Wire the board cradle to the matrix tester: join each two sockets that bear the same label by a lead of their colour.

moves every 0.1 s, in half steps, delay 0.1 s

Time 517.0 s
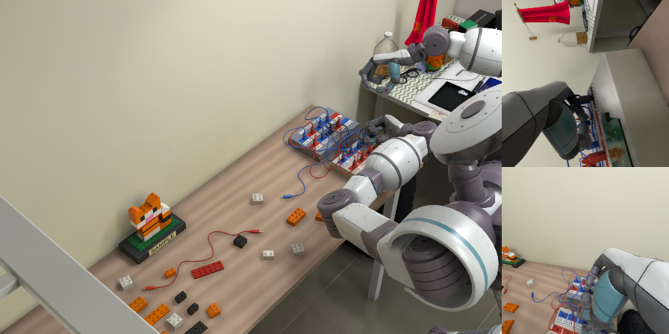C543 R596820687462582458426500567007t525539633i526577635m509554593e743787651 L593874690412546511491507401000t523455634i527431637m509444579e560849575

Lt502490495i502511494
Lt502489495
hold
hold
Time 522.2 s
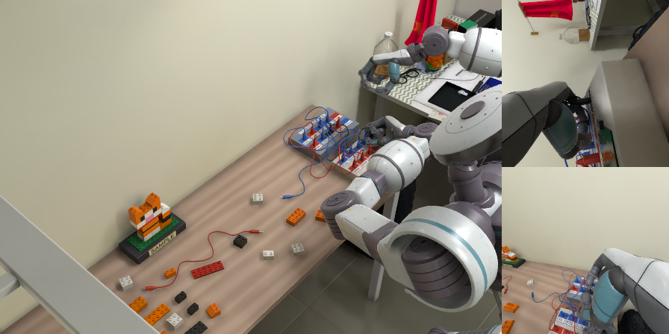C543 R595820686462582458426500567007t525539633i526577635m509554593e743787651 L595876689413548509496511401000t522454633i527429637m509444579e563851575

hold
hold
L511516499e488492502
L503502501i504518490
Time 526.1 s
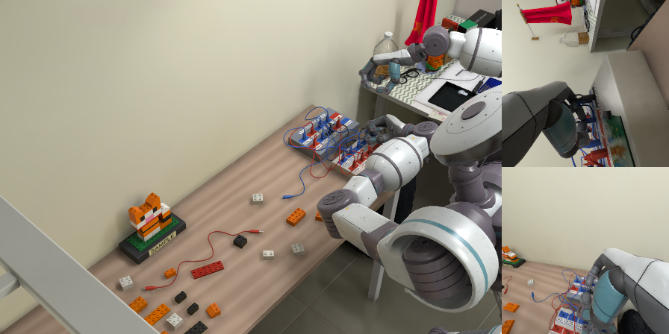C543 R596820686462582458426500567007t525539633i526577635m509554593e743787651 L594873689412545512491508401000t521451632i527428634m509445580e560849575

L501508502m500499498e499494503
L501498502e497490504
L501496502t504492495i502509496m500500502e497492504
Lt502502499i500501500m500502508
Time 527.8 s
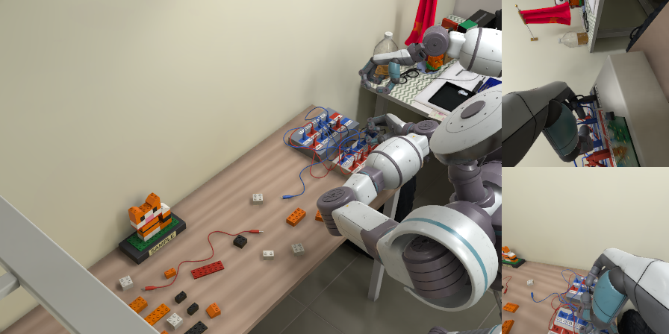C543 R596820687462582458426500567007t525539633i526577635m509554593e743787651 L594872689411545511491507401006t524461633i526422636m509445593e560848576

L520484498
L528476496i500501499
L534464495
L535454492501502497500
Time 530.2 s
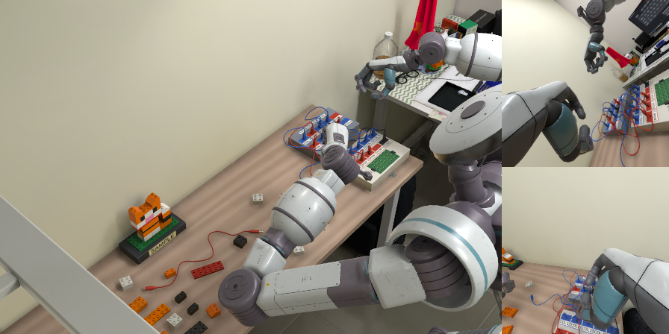C543 R589826681458581460430500572007t525539633i526578635m509554593e740789654 L550835629479580556484553417006t524460633i526423635m509445593e489839486

R426544432499520503500 L418484422491494475500e479450379
R426544431499520503500 L418488422491492475500e486450380
R426542433499520503500 L420488421491490475500e493448380
R428540437499520503500 L422488422491488475500e501446385
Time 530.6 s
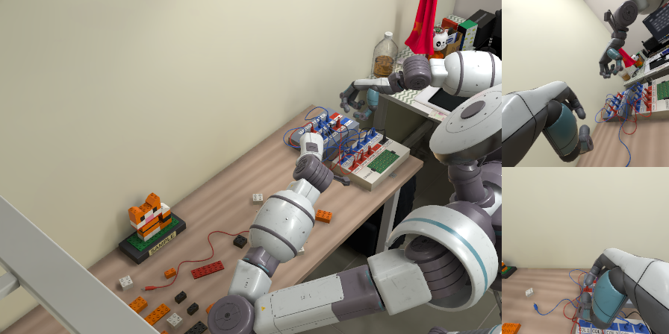C543 R573835667451580465441499581007t525539633i526578635m509554593e729798661 L533832612491586550497550413006t524460633i526423635m509445593e486829461

R428540437499520503500 L424486425492488477500e507446393
R426544433499522503500 L426490429490486478500e510446403
R426548432498522501500 L425492427489486476500e515444403
R424548432499522503500 L422488425491484475500e522442403
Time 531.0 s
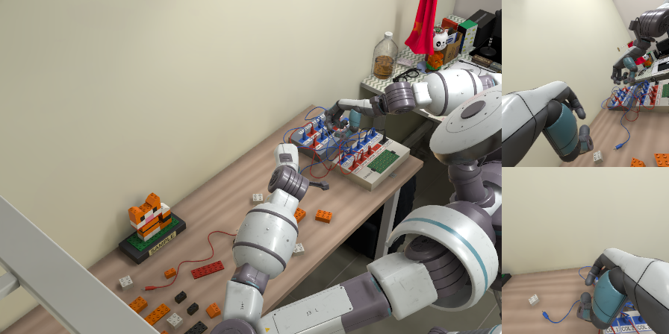C543 R557844653445579472454499589007t525539633i526578635m509554593e710812667 L518830596501590544514543411006t524460633i526423635m509445593e488818439

R425552434499520503500 L420488421491482475500
R427556435499520503500 L420490421491482475500
R431560438500522500500 L420490421491480475500
R435564440500522500500e382588485 L420490421491478475500
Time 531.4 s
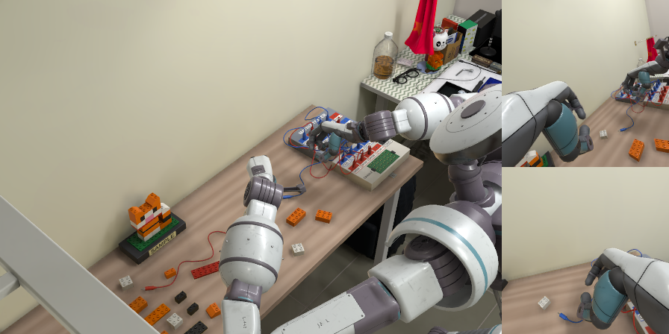C543 R542855640440577480467500595007t525539633i526578635m509554593e686830668 L501827579513591539532534412006t524460633i526423635m509445593e495806420

R439572444498520501500e396580477 L420490421493478474500
R447576454499518503500e415574470 L421490420494478473500
R463570466501514502500e441562468 L425488423495478475500
R478566478500510500500e465548474 L427488426495478475500
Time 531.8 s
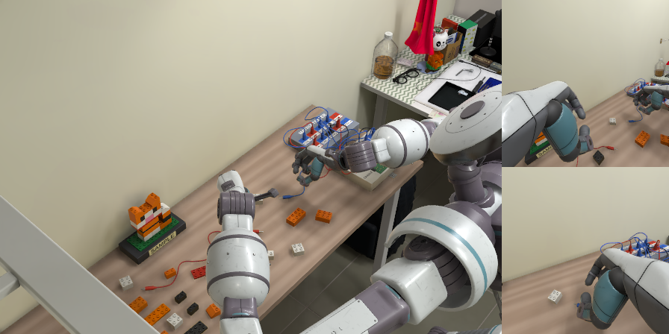C543 R529870630437577488481500598007t525539633i526578635m509554593e668846663 L485825562524589538552521417006t524460633i526423635m509445593e503796406

R490556490500506500500e488532482 L427488426495478475500
R495546496e499522487 L425488423495478475500
R497532499e502512492 L430488427496478477500
R500522500 L437490436497480479500
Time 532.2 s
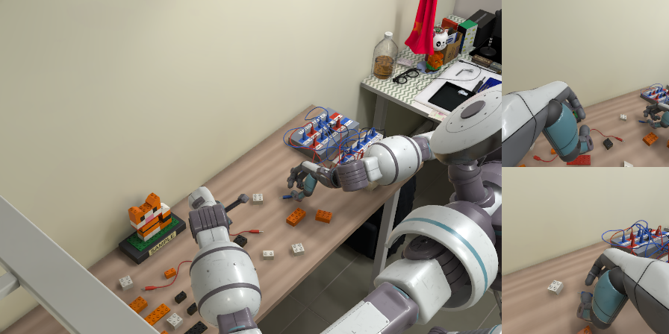C543 R527881627437577490484500599007t525539633i526578635m509554593e667851660 L470822546533585540567508427006t524460633i526423635m509445593e510789397

L454492454498486485500
R501504502 L471494473499492489500
L489498488
hold
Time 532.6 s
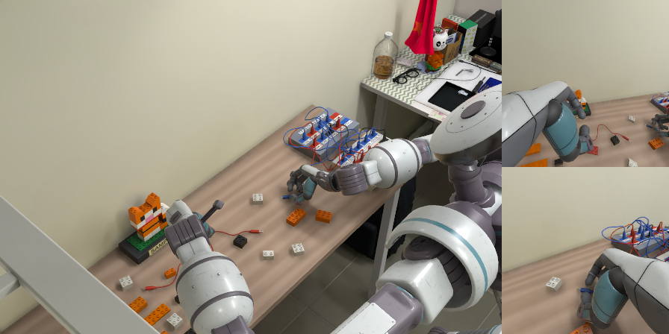C543 R527883628436577490484500599007t525539633i526578635m509554593e667851659 L462821538539582543574500433006t524460633i526423635m509445593e512786395

L500500500
hold
hold
R497502502
R494506506
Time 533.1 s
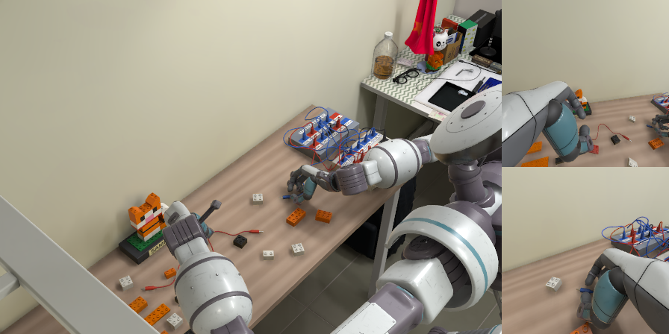C543 R527883628437577490484500599007t525539633i526578635m509554593e667851659 L461821538539582543574500433006t524460633i526423635m509445593e512786395

R488512511500502500500
R485518515
R488520511500502500500
R495518507
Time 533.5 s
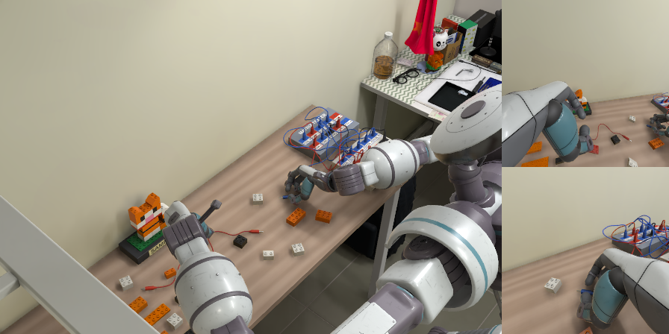C543 R525885630437577491485500599007t525539633i526578635m509554593e666853659 L461821538539582543574500433006t524460633i526423635m509445593e512786395

R498516501
R500516500
R500512500e498500501
R498506501
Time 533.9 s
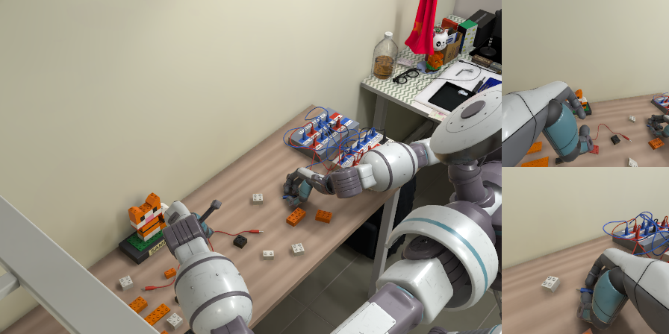C543 R524889630437577491485500599007t525539633i526578635m509554593e666854658 L462821538539582543574500433006t524460633i526423635m509445593e512786395

R498502501
hold
hold
Rt499499501
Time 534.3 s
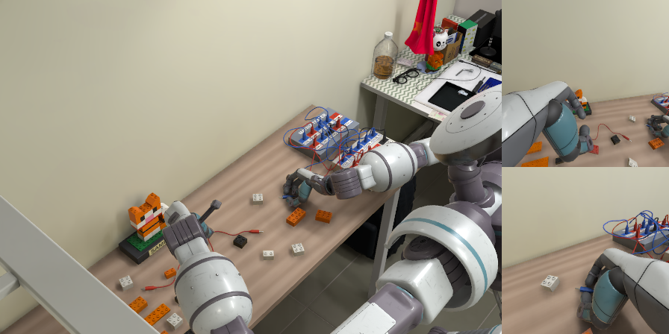C543 R524889631436577491486500599007t525539633i526578635m509554593e666853658 L462821538539582543574500433006t524460633i526423635m509445593e512787395

hold
R500504500
hold
hold
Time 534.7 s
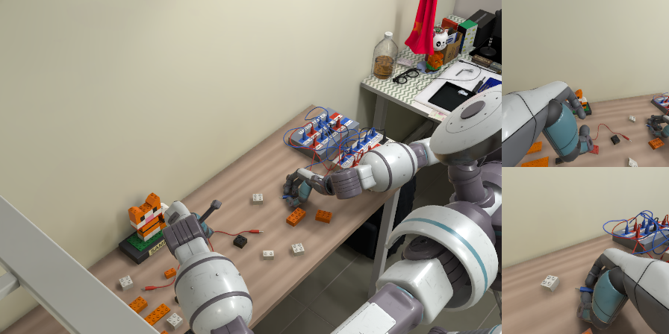C543 R524889631436577491485500599007t525539633i526578635m509554593e666853658 L462820538539582543574500433006t524460633i526423635m509445593e512787395

hold
R500506500500498500500t499502500i500496500
R501506497500494500500t499504500i500495500
Ri500495500
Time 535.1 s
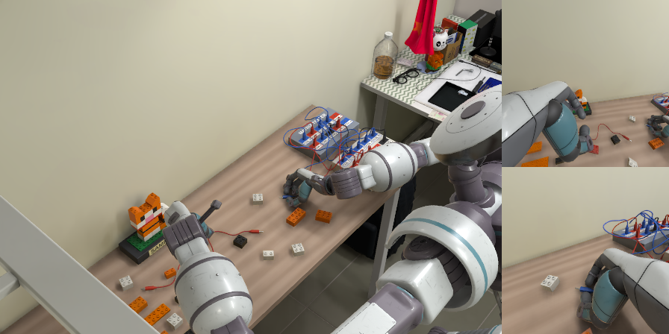C543 R524889630436577490484500599005t525540633i526576636m509554593e666853658 L462821538539582543574500433006t524460633i526423635m509445593e512787395

R500506500t499503500i501495500
Rt499503500i501495500
R499506503i501495500
Rt499499500i500499499
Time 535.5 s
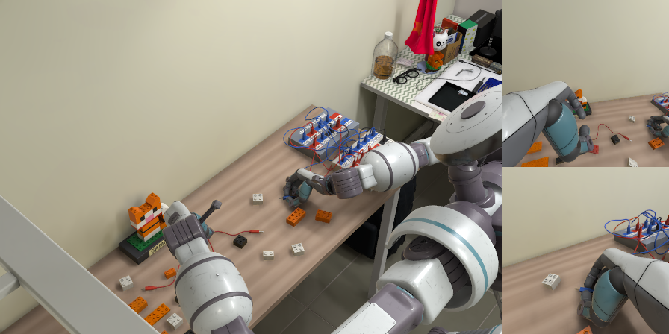C543 R524889630437577489483500599000t526543633i527571636m509554593e667853658 L462820538539582543574500433006t524460633i526423635m509445593e512787395

Rt499502499i500497498m500500499
Rt499505498i501495497m500499496
Rt499506498i501494497
Ri501495498m500500496
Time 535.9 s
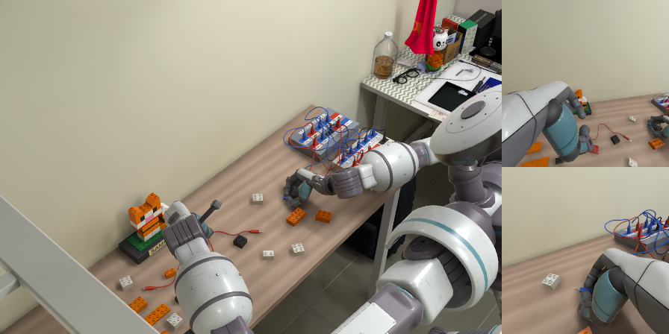C543 R524889630437577489483500599000t526543632i528569635m509554591e667853658 L462821538539582543574500433006t524460633i526423635m509445593e512787395

Rm500500496
Rm500500496
Rm500500496
hold
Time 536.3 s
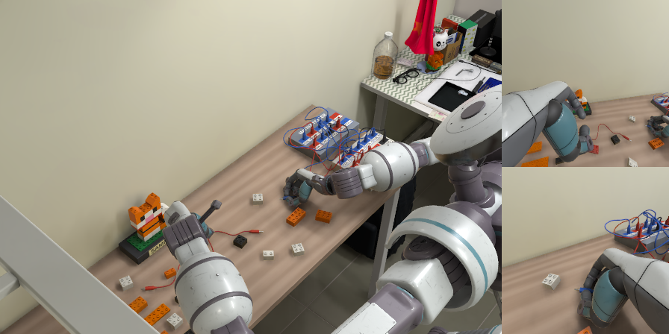C543 R524889630437577489483500599000t526543632i528569635m509554585e667853658 L462820538539582543574500433006t524460633i526423635m509445593e512787395

Rm500500496
hold
Rm500500497
Rt499506498i501494497m500501498
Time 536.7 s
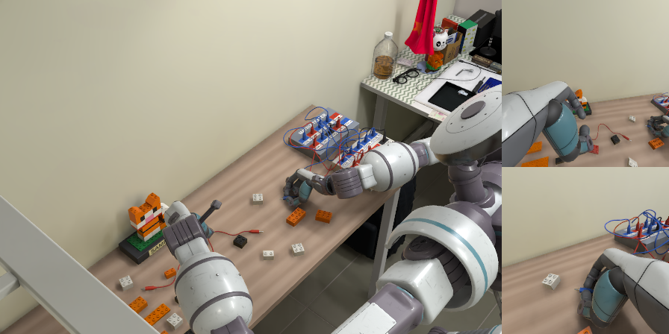C543 R524889630437577489483500599000t526543632i528569635m509554581e667853658 L462820538539582543574500433006t524460633i526423635m509445593e512787395

R501502502t499508497i501492496
R501496502m500502499
R499488503t500509496m500501499
R498478501t500508497i501493497
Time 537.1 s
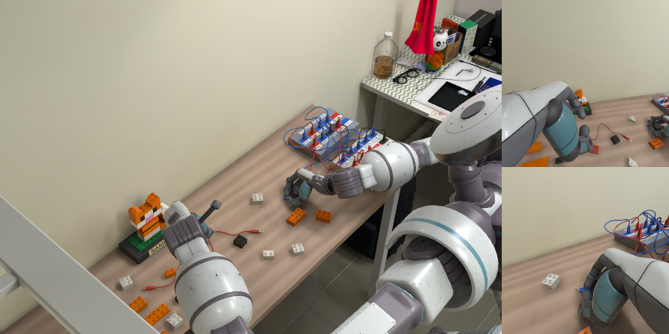C543 R524889630437577489483500599000t524543633i527568635m509556579e667853659 L461821538539582543574500433006t524460633i526423635m509445593e512787395

R500470500t501505498i501496498
R500466500t501504499e496484509
R500468500i501496498e494482510
R500474500
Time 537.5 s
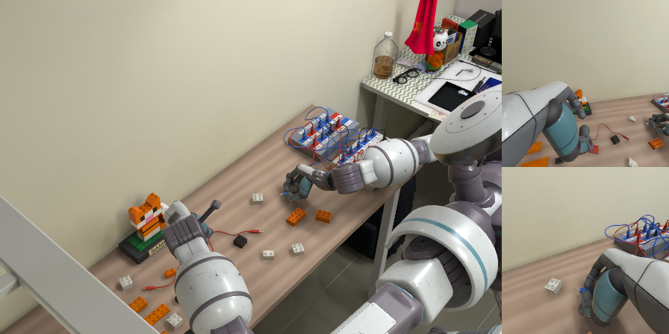C543 R524883630437576489483500599000t525543633i528568635m509556579e666850660 L462820538539582543574500433006t524460633i526423635m509445593e512786395

R500486500
hold
hold
hold
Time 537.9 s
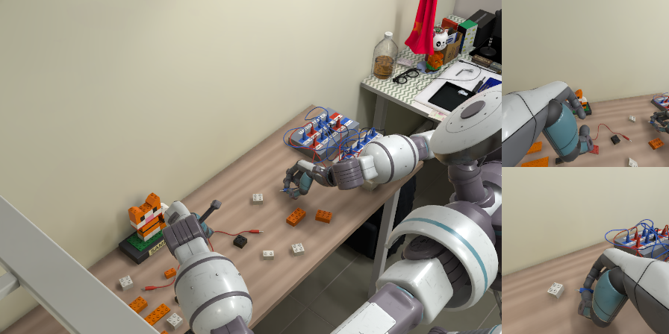C543 R524880630437577489483500599000t525543633i528568635m509556579e665849661 L462821538539582543574500433006t524460633i526423635m509445593e512786395

R504496503504498500500
R507490505507494501500
R513478511514488501500
R519470514519482501500
R525462520523478501500
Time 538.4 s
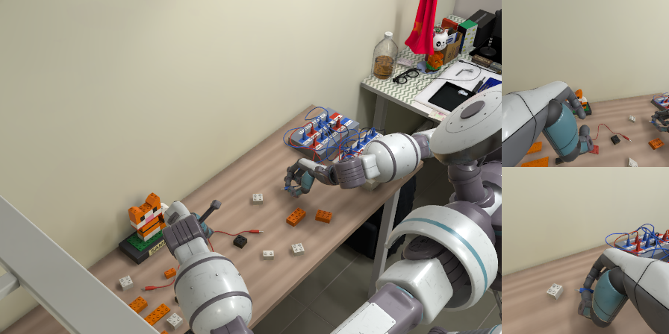C543 R526877632437577491477492597000t525543633i528568635m509556579e670846663 L461821538539582543574500433006t524460633i526423635m509445593e512786395

R528460521526476502500e552448524
R529458523528474501500t501505497
R527458524528474501500
R528462526528474501500t501506497i501495498
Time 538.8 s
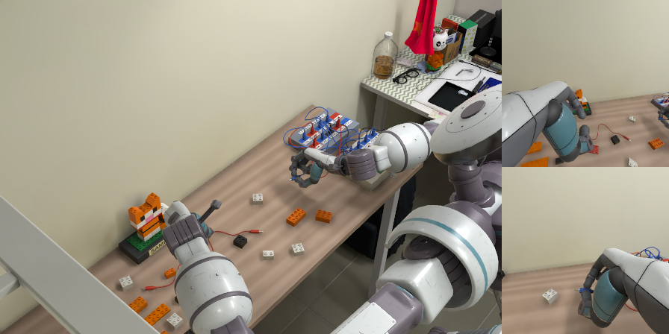C543 R532868637438579495460474588000t525543633i528569635m509556579e681835667 L462820538539582543574500433006t524460633i526423635m509445593e512786395

R529462527529474502500t501507497i501494497
R532462528529474502500t501508497
R530462529526474502500t501509496i501493496
R528464530526474502500i501492496e564444504
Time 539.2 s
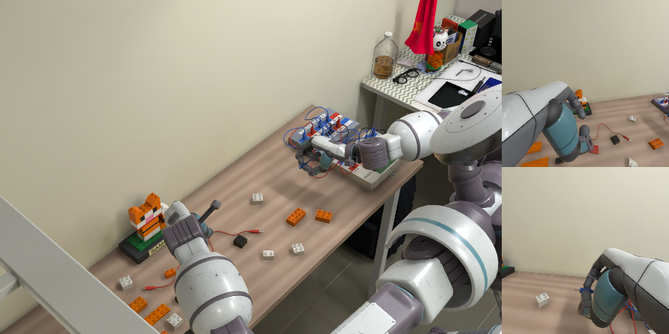C543 R538860643438579501446457572000t525544633i528569635m509556579e694825669 L462821538539582543574500433006t524460633i526423635m509445593e512786395

R529466532528474501500t501509496e562444500
R530468534528474501500e562450496
R531470535528474501500e561454491
R530472538527474503500e560456489
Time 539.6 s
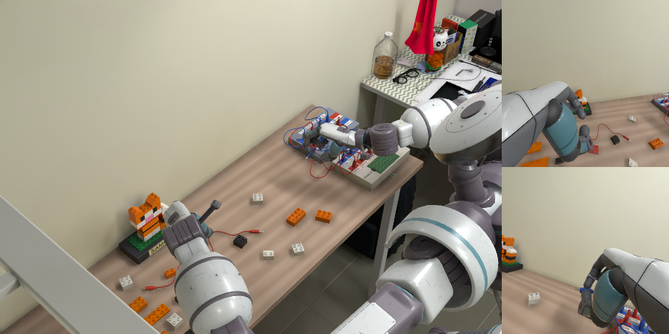C543 R544853650438578505434444550000t525544633i527568635m509556579e707814668 L461821538539582543574500433006t524460633i526423635m509445593e512786395

R529474541527476503500
R529480541528476501500
R528480542528474501500
R530488545526474502500
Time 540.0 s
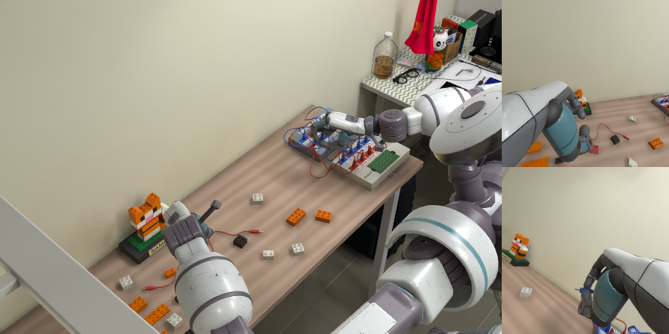C543 R550848658436576510428435525000t525544633i527568635m509556579e717806665 L462821538539582543574500433006t524460633i526423635m509445593e512786395

R529492548526474502500
R527496549528474501500
R527496549528474501500
R525500550528476501500
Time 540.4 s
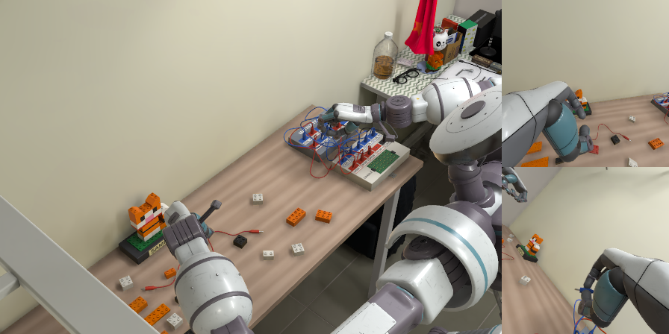C543 R556846668433573513426433497000t525544633i527568635m509556579e724803663 L462820538539582543574500433006t524460633i526423635m509445593e512786395

R525502550528476501500
R525504550528474501500
R526504552528474501500e510518492
R526504552528476501500
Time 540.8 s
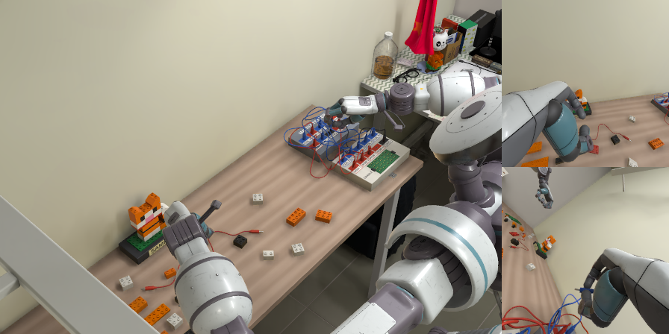C543 R562846679430570515430436470000t525544633i527568635m509556579e727806661 L462821538539582543574500433006t524460633i526423635m509445593e512786395

R525506550528476501500
R524504551528474501500
R524510551528474501500
R522510552528476501500
